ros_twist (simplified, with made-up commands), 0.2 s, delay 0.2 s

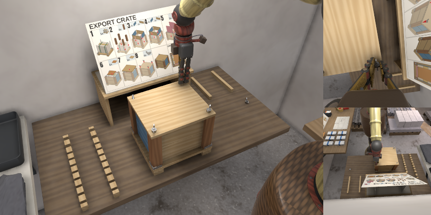R 725 -189 259, 0 0 -100, 91 -41 0, 15. Base. Camera 86 478 917, 57 -48 -67, -67 -75 -3

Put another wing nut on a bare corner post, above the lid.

twist: {linear: {x: 0.001, y: 0.003, z: 0.000}, angular: {x: -0.01, y: 0.00, z: -0.21}}
gripper: {position: 0.026}
cmd_vel: {linear: {x: 0.000, y: 0.000}, angular: {z: 0.00}}
